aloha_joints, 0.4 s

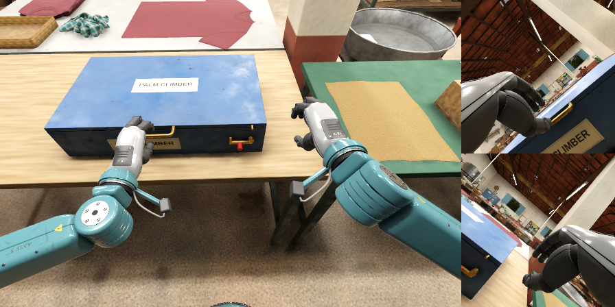R joints 28 41 -45 139 -17 -69 61, 492 -147 197, 64 11 -76, 76 5 65, 35, tips 15 22 124, 21 72 126, 4 72 125. L joints 28 49 -60 129 -47 -68 87, 502 193 151, 79 2 -62, -62 -1 -79, 24, tips 15 -27 124, 22 -66 125, 4 -66 125. Torso joints 300. Base. Head 0 52. Camera 146 0 548, 61 0 -79, 0 -100 0
[0.484, 0.855, -1.049, 2.246, -0.820, -1.182, 1.520, 0.25, 0.015, -0.027, 0.124, 0.022, -0.066, 0.125, 0.004, -0.066, 0.125, 0.489, 0.718, -0.783, 2.420, -0.295, -1.210, 1.066, 0.37, 0.015, 0.022, 0.124, 0.021, 0.072, 0.126, 0.004, 0.072, 0.125, 0.300, 0.000, 0.000, 0.000, 0.000, 0.909]

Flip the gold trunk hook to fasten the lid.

[0.534, 0.965, -0.992, 2.396, -0.565, -1.210, 1.418, 0.25, 0.015, -0.027, 0.124, 0.022, -0.066, 0.125, 0.004, -0.066, 0.125, 0.400, 0.513, -0.944, 2.280, -0.826, -1.134, 1.167, 0.37, 0.016, 0.021, 0.124, 0.021, 0.072, 0.126, 0.004, 0.072, 0.125, 0.300, 0.000, 0.000, 0.000, 0.000, 0.909]
